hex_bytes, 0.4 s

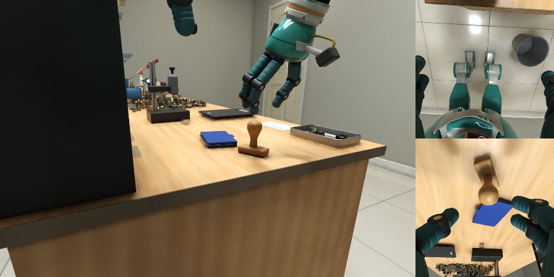R 114 44 429, -23 91 36, -82 2 -57, 59, tips 0 -39 145, 12 38 146, -12 38 146. L -88 -52 175, 0 100 0, 91 0 42, 126, tips 0 75 145, 12 -74 147, -12 -74 147. Camera 158, 0 27 96, 100 0 0

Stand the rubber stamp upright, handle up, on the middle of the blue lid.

81A8067FB7FD807813861800800800800800800800800800800800800800800800000800800800800800800800800800
